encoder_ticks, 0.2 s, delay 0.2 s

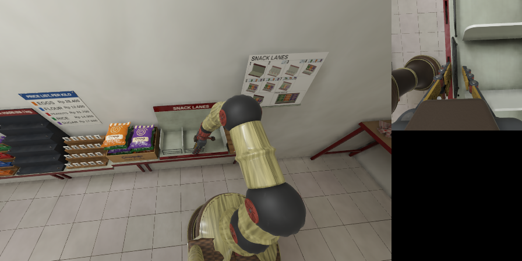R joints -7 11 51 89 31 30 -109, 528 138 915, 0 26 -97, 100 0 0, 29. Torso joints 306. Base. Head -6 53. Camera 52 185 1790, 60 -6 -80, -10 -100 0
1963,2174,2625,3062,2395,2394,808,29,306,0,0,2048,1983,2648

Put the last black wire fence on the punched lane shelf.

1965,2124,2590,3094,2355,2441,854,29,306,0,0,2048,1983,2648
